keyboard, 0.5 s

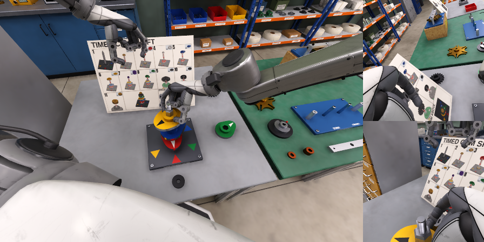R -40 347 279, -45 78 -43, -69 0 73, 23, tips 15 23 122, 17 76 123, 7 48 68, -11 46 60. L -154 244 427, 14 97 -18, -76 0 -65, 34, tips 14 -16 125, 16 -86 126, 7 -47 80, -11 -44 71. Base. Head 22 53. Camera 520, 0 80 60, 100 0 0

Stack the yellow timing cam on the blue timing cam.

R> f36 x15 L> x1
